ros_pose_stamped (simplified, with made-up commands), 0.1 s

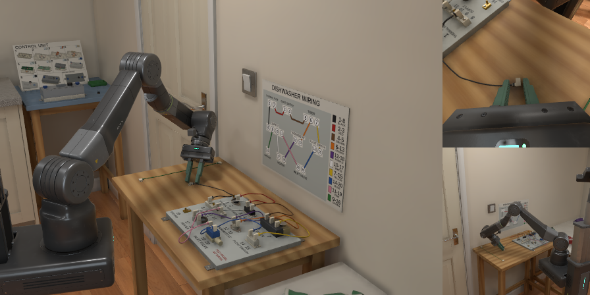R 452 326 16, -32 -56 -76, -87 49 0, 26. Base. Camera 215 -1306 723, 19 92 -34, 98 -21 -1
pose: {position: {x: 0.4524, y: 0.3260, z: 0.0162}, orientation: {x: 0.476, y: -0.810, z: 0.172, w: 0.297}}
gripper: {position: 0.0258}
base: {forward: 0.0000, left: 0.0000, turn_left: 0.000}

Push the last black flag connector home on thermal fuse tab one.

pose: {position: {x: 0.4530, y: 0.3259, z: 0.0163}, orientation: {x: 0.477, y: -0.810, z: 0.169, w: 0.295}}
gripper: {position: 0.0000}
base: {forward: 0.0000, left: -0.0001, turn_left: 0.000}
